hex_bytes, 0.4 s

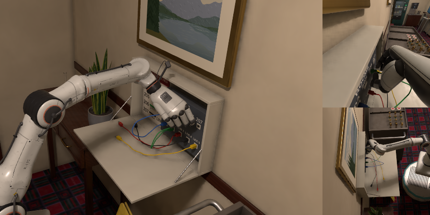R 154 633 1161, 47 83 30, 53 0 -85, 7, tips 24 47 155, 25 87 157, 9 63 100, -14 59 87, -31 56 79. Base. Camera 821, 3 44 90, 100 -7 0

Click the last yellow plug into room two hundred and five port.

6E07B558E83180D7B7D567F27828027E78737FE8047FB81880080882A7FA809832800800800
